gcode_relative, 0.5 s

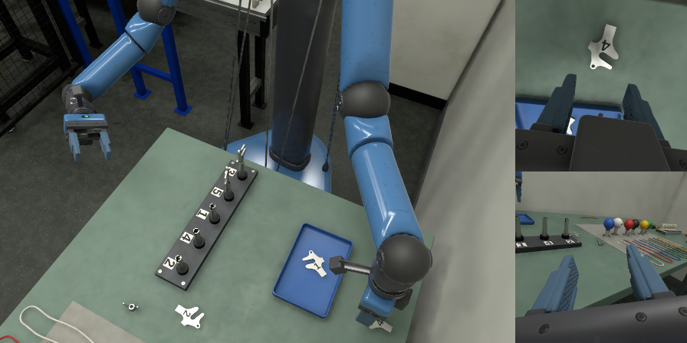R 584 -143 107, 48 87 6, 80 -47 37, 57. L 497 555 69, 0 0 -100, 99 12 0, 57. Base. Camera 827 521 869, -47 -34 -82, -59 80 0

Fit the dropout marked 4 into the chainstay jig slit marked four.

T1 G91 G1 X0.0 Y-0.2 Z-28.5
T2 G91 G1 X0.5 Y0.1 Z-28.9
